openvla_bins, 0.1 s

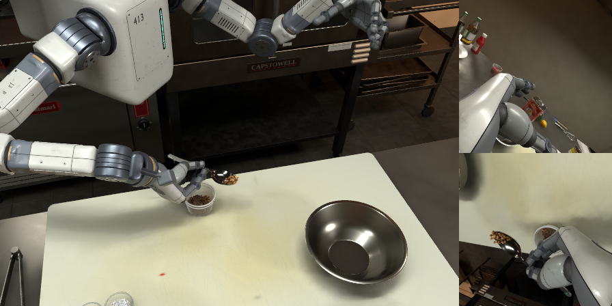R -63 34 923, 60 -41 69, 11 89 43, 0, tips 15 39 124, 23 52 125, 6 52 125, -11 43 56, -22 42 51. L 227 -249 842, -58 64 -50, -80 -33 50, 96, tips 15 12 123, 21 -106 124, 4 -106 125, -13 -107 122, -28 -104 102. Camera 785, 1 -73 -69

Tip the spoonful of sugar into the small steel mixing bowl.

133 129 126 128 128 128 0 128 128 128 128 128 128 128 128 128 128 128 128 128 128 128 128 128 128 128 128 128 255 128 128 128 128 128 128 128 128 128 128 128 128 128 128 128
